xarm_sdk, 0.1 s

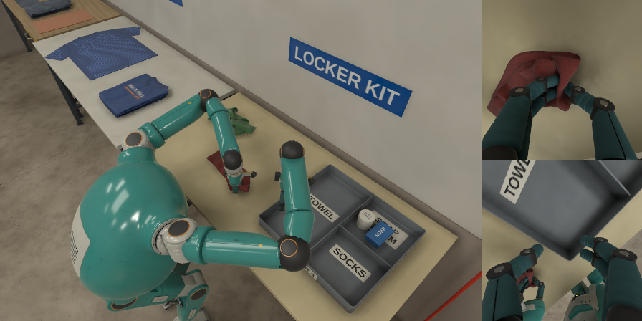R 482 -213 952, 0 0 -100, -64 -77 0, 56, tips 0 -37 145, 12 36 147, -12 36 146. L 407 28 822, 17 23 -96, -56 -78 -28, 6, tips 0 11 146, 12 -11 148, -12 -13 148. Base. Camera 38 -748 1856, 31 62 -72, 88 -48 -3
right.set_servo_cartesian([482.3, -212.8, 952.0, -179.9, 0.0, -40.1])
right.set_gripper_position(376)
right.move_thumb(0.0, -37.1, 145.4)
right.move_index(11.5, 35.8, 146.8)
right.move_middle(-11.5, 35.8, 146.4)
left.set_servo_cartesian([407.3, 27.6, 822.1, -163.5, 0.1, -35.8])
left.set_gripper_position(39)
left.move_thumb(0.0, 10.9, 146.5)
left.move_index(11.5, -11.1, 147.8)
left.move_middle(-11.5, -12.7, 148.0)
base.move(0.0, 0.0, 0.0)

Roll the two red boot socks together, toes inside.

right.set_servo_cartesian([482.6, -212.6, 951.9, -179.9, 0.0, -40.1])
right.move_thumb(0.0, -37.1, 145.5)
right.move_index(11.5, 36.0, 146.9)
right.move_middle(-11.5, 36.5, 146.1)
left.set_servo_cartesian([408.6, 34.8, 834.3, -169.9, -0.3, -30.6])
left.set_gripper_position(0)
left.move_thumb(0.0, 9.4, 145.4)
left.move_index(11.5, -3.0, 146.7)
left.move_middle(-11.5, -11.6, 147.0)
